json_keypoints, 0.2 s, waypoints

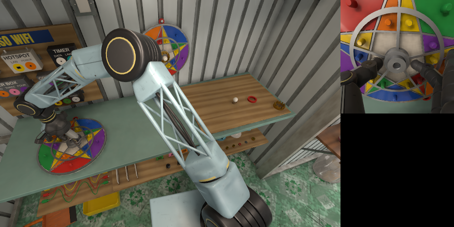R 535 600 38, 3 -2 -100, 48 88 0, 57, tips 0 -42 176, 30 105 172, 0 39 178, -30 103 172. Base. Camera 17 189 723, 65 -13 -75, -19 -98 0
{"arm": {"points": [531.6, 602.1, 158.0, 516.7, 566.0, 38.1, 553.6, 634.0, 38.0], "thumb": [0.0, -41.7, 175.7], "index": [30.3, 105.5, 171.9], "middle": [0.0, 39.0, 177.9], "ring": [-30.3, 103.1, 172.2]}, "base": [0.0, 0.0, 0.000]}

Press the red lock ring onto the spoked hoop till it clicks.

{"arm": {"points": [532.0, 601.2, 176.0, 517.2, 565.4, 56.1, 553.9, 632.9, 56.0], "thumb": [0.0, -40.8, 175.7], "index": [30.3, 120.3, 160.7], "middle": [0.0, 39.2, 177.9], "ring": [-30.3, 118.3, 162.0]}}
